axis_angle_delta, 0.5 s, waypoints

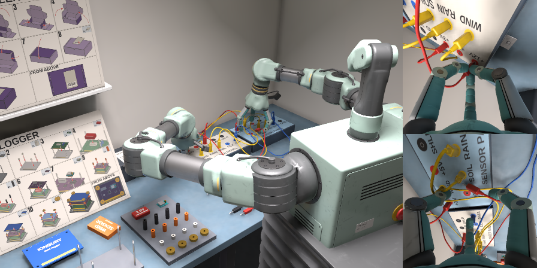R 692 -146 88, 13 6 -99, -87 49 -9, 79, tips 0 -48 146, 41 24 146, -41 24 147. L 691 129 73, 57 -34 -75, -63 41 -66, 5, tips 0 8 144, 11 -5 144, -11 -5 145. Base. Camera -603 701 910, 78 -38 -49, -44 -90 0

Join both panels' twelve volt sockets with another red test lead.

right position: -0.2 -1.9 -1.1; rotation: -0.46 -0.37 0.81 18.0; gripper: 5.4; thumb: 0.0 1.5 -0.1; index: -1.3 -0.8 -0.1; middle: 1.4 -0.7 -0.1
left position: 0.0 0.0 -0.3; rotation: 0.71 0.70 0.01 0.3; gripper: 0.0; thumb: 0.0 0.0 0.0; index: -1.9 0.4 -1.1; middle: 1.9 0.4 -1.1
